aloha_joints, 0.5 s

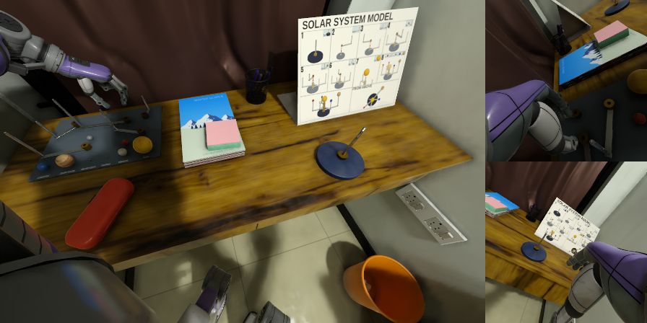R joints 129 111 -83 128 113 -50 -23, 400 -336 200, 21 15 -97, 79 56 26, 96, tips 15 -12 123, 21 106 124, 4 106 125, -13 107 122. L joints 105 98 -82 64 134 -68 -75, 379 624 88, 0 0 -100, -86 51 -1, 33, tips 15 -23 124, 24 -70 125, 6 -71 125, -10 -41 66. Torso joints 298. Base. Head 30 55. Camera 182 36 418, 50 29 -82, 50 -87 0
[1.839, 1.707, -1.430, 1.113, 2.331, -1.186, -1.304, 0.34, 0.015, -0.023, 0.124, 0.024, -0.070, 0.125, 0.006, -0.071, 0.125, -0.010, -0.041, 0.066, 2.249, 1.930, -1.450, 2.234, 1.978, -0.874, -0.393, 1.00, 0.015, -0.012, 0.123, 0.021, 0.106, 0.124, 0.004, 0.106, 0.125, -0.013, 0.107, 0.122, 0.298, 0.000, 0.000, 0.000, 0.524, 0.959]

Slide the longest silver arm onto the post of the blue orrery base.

[1.816, 1.677, -1.470, 1.076, 2.375, -1.176, -1.386, 0.34, 0.015, -0.023, 0.124, 0.024, -0.070, 0.125, 0.006, -0.070, 0.125, -0.010, -0.040, 0.065, 2.248, 1.929, -1.450, 2.234, 1.978, -0.874, -0.392, 1.00, 0.015, -0.012, 0.123, 0.021, 0.106, 0.124, 0.004, 0.106, 0.125, -0.013, 0.107, 0.122, 0.298, 0.000, 0.000, 0.000, 0.523, 0.959]
